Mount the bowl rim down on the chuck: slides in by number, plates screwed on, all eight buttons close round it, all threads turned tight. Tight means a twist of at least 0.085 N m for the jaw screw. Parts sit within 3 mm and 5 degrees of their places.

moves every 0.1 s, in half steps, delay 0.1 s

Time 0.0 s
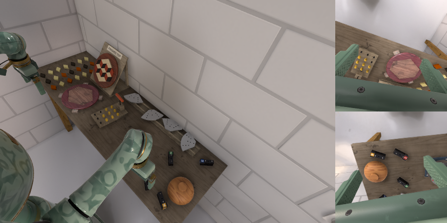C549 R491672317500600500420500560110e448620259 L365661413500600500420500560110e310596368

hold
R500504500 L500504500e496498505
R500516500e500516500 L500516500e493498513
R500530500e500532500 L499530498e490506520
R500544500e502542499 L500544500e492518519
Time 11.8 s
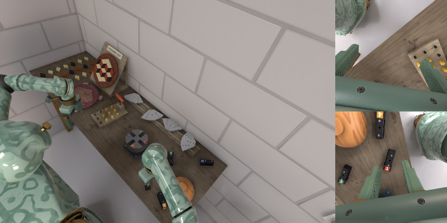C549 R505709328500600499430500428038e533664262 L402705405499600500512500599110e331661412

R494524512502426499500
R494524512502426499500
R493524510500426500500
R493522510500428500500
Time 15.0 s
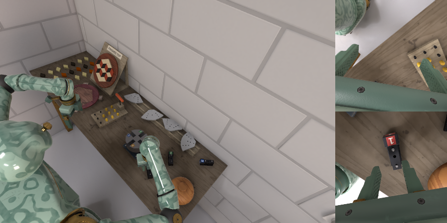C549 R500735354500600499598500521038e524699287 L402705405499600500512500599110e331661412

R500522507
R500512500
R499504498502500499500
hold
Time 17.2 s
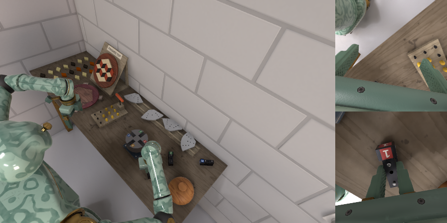C549 R502746355500600501598500521020e518709286 L402705405499600500512500599110e331661412

R498444507500524500500
R495436514500542500500 L499498498
R495440519500558500500
R494450522501568502500
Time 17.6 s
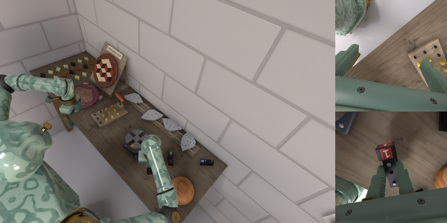C549 R501735357500600501600500499020e522700289 L402705405499600500512500599110e331661412

R493458523501572502500e507458525
R491462522500572500500
R493466523500572500500
R493468523501572502500
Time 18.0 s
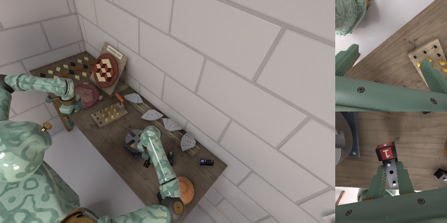C549 R500727362500600501585500448020e524690295 L402705405499600500512500599110e331661412

R493470523501572502500
R493470523500572500500
R493468523500572500500
R493468523500572500500
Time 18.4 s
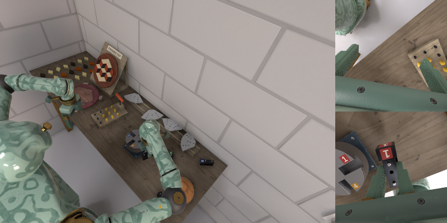C549 R498721368500600501546501411020e524681300 L402705405499600500512500599110e331661412

R494470522500572500500e494466522
R494470522502572499500
R491470522501572502500
R491470522501572502500
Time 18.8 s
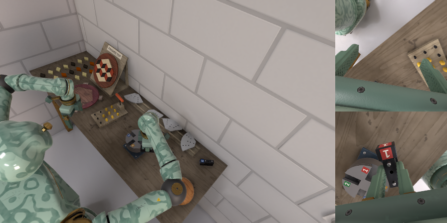C549 R497715373500600501493501400020e523672305 L402705405499600500512500599110e331661412

R493476523500570500500
R494482522500566500500
R493490518501556502500
R494498512501544502500
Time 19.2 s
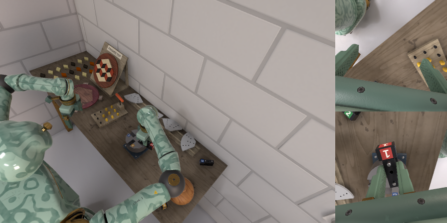C549 R496711378500600501445501416020e521664309 L402705405499600500512500599110e331661412

R498508507500528500500
R500512503500514500500
R500508500
R499500498
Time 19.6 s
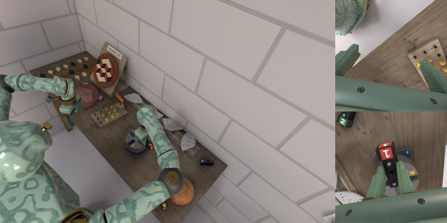C549 R495714379499600501431500428020e520663311 L402705405499600500512500599110e331661412

hold
hold
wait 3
R498496497
hold
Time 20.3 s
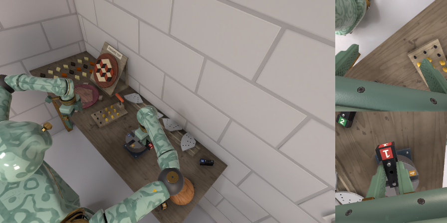C549 R495714379499600501431500428020e520664311 L402705405499600500512500599110e331661412

hold
hold
R510504493
R518512484499498498500
R523526480499494498500
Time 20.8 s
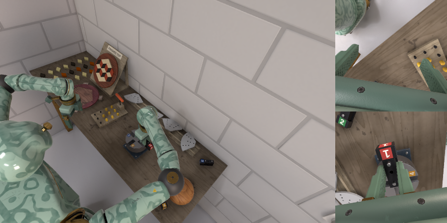C549 R496714379500600501431500428020e520664310 L402705405499600500512500599110e331661412

R521536481499494498500
R511540489500496500500
R503538498
R498530501
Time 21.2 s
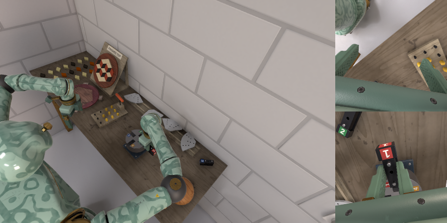C549 R500722375500600500434500425020e523669306 L402705405499600500512500599110e331661412

R496518501
R497506500
hold
hold
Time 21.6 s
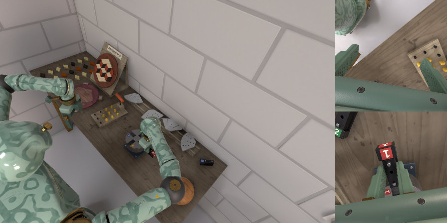C549 R500727376500600500434500425020e522673306 L402705405499600500512500599110e331661412

R497496502
R495496504
R495496504
R494498502
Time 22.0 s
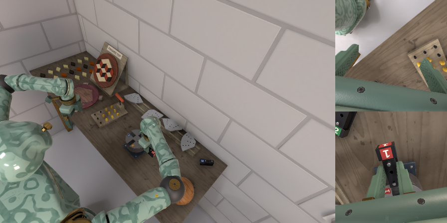C549 R499727376500600500434500425020e522673307 L402705405499600500512500599110e331661412

R496498501
R497500502
hold
R500498503
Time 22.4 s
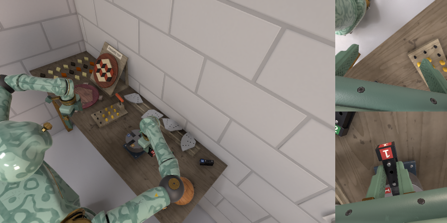C549 R499728377500600500434500425020e522673308 L402705405499600500512500599110e331661412

hold
R498498504500502500500
R497498502500504500500
R498498501502504499500
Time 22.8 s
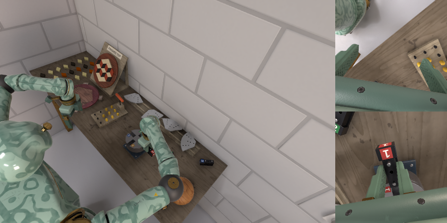C549 R498728377500600500433500425020e521673308 L402705405499600500512500599110e331661412

R498496501502504499500
hold
hold
hold
R489496509500504500500
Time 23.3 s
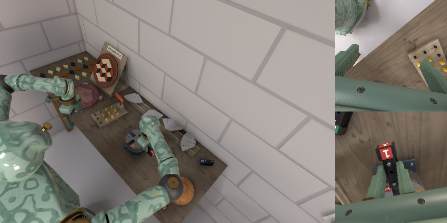C549 R498728378500600500432500427020e521673309 L402705405499600500512500599110e331661412

R476496518500506500500
R471496525
R471496525
R477496520
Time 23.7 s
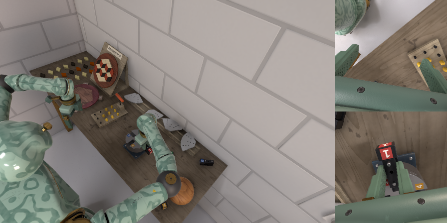C549 R494728381500600500430500428020e518672312 L402705405499600500512500599110e331661412

R484496515
R490498507
hold
hold
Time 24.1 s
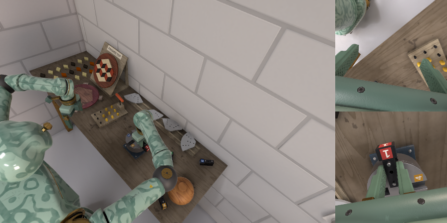C549 R491728384500600500430500428020e516672316 L402705405499600500512500599110e331661412

hold
R497500500501500502514
R497496500
R499486498502500499500
R502470499
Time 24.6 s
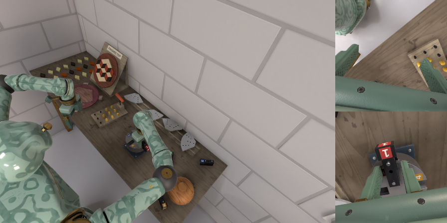C549 R490727384500600500430500428034e516672316 L402705405499600500512500599110e331661412

R500456497
R499450498
R499456498
R500468500
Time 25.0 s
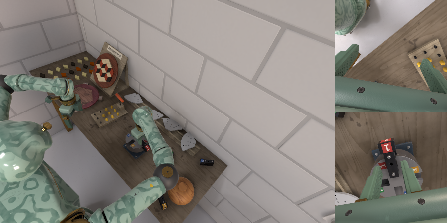C549 R490719384501600501430501428034e516667316 L402705405499600500512500599110e331661412

R500484500
hold
hold
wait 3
B503501499
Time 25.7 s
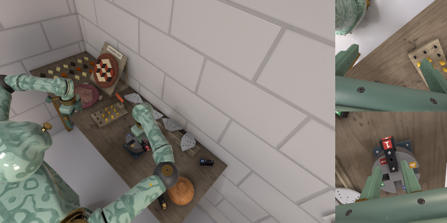C549 R491715384501600501430501428034e516664316 L402705405499600500512500599110e331661412

B506502497
B509503496
B511504495
B514505494
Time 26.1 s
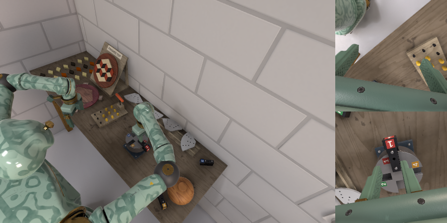C549 R492715386501600501430501429034e517664318 L403705407499600500512500599110e333661415

B516506493
B518506492
B520506491
B522507490
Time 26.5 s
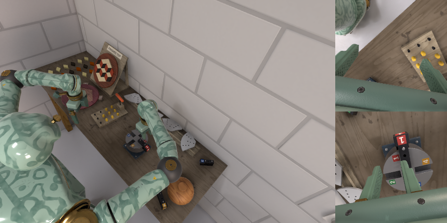C549 R496715391501600501428501430034e520664322 L408705413499600500515500599110e338661423

B523508490
B523508490
R499498498 B523508489
B524508489
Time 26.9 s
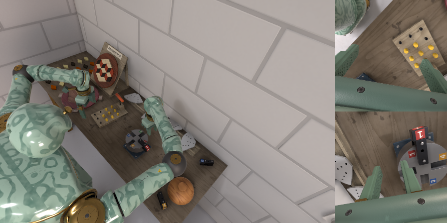C549 R503715397501600500426501432034e524664328 L415705423499600500517500598110e345661435

B523508490
R500500500 B522507490
B521507490
B520506491
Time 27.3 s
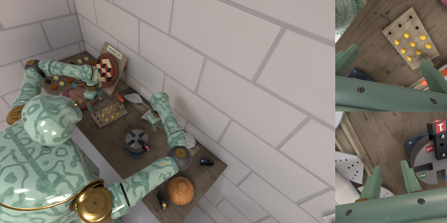C549 R510715404501600500424501435034e529664333 L423705432499600500521500598110e354661446

B517506493
B515505494
B513504494
B510504495
